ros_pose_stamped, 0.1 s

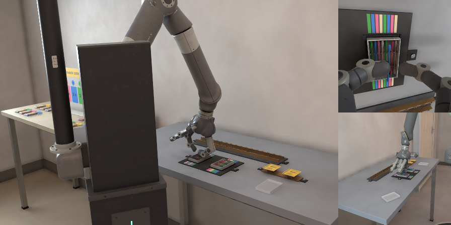R 266 -363 33, 26 14 -96, 84 46 29, 13, tips 0 -19 158, 30 123 159, 0 17 160, -30 123 158. Base. Camera -1118 135 580, 93 -26 -24, -28 -96 -5
pose: {position: {x: 0.2662, y: -0.3631, z: 0.0326}, orientation: {x: 0.505, y: 0.850, z: 0.127, w: 0.078}}
gripper: {position: 0.0129}
thumb: {thumb_x: 0.0000, thumb_y: -0.0191, thumb_z: 0.1578}
index: {index_x: 0.0303, index_y: 0.1230, index_z: 0.1586}
middle: {middle_x: 0.0000, middle_y: 0.0171, middle_z: 0.1600}
ring: {ring_x: -0.0303, ring_y: 0.1232, ring_z: 0.1584}
base: {forward: 0.0000, left: 0.0000, turn_left: 0.000}

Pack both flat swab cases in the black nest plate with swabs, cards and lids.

pose: {position: {x: 0.2668, y: -0.3625, z: 0.0319}, orientation: {x: 0.506, y: 0.851, z: 0.119, w: 0.072}}
gripper: {position: 0.0134}
thumb: {thumb_x: 0.0000, thumb_y: -0.0195, thumb_z: 0.1577}
index: {index_x: 0.0303, index_y: 0.1252, index_z: 0.1566}
middle: {middle_x: 0.0000, middle_y: 0.0165, middle_z: 0.1597}
ring: {ring_x: -0.0303, ring_y: 0.1249, ring_z: 0.1568}
base: {forward: 0.0002, left: 0.0000, turn_left: 0.000}
